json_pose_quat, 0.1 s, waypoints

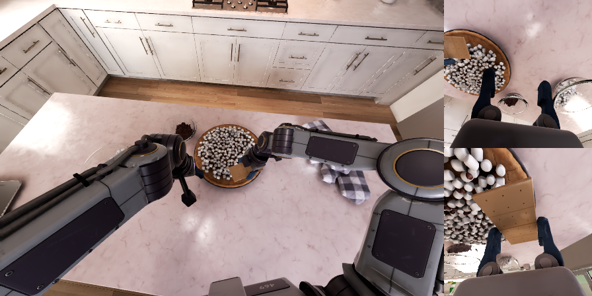R 395 -134 111, -7 30 -95, -98 -22 0, 61. L 362 75 236, 0 0 -100, 0 100 0, 72. Base. Camera 222 -10 667, 44 -8 -89, -17 -99 0
{"right": {"position": [0.395, -0.134, 0.111], "rotation": [0.099, -0.771, 0.617, 0.123], "gripper": 0.061}, "left": {"position": [0.362, 0.075, 0.236], "rotation": [0.000, 0.000, 1.000, 0.000], "gripper": 0.072}, "base": [0.000, 0.000, 0.000]}

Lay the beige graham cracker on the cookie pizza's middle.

{"right": {"position": [0.394, -0.135, 0.110], "gripper": 0.058}, "left": {"position": [0.361, 0.074, 0.236]}, "base": [0.028, 0.016, 0.016]}
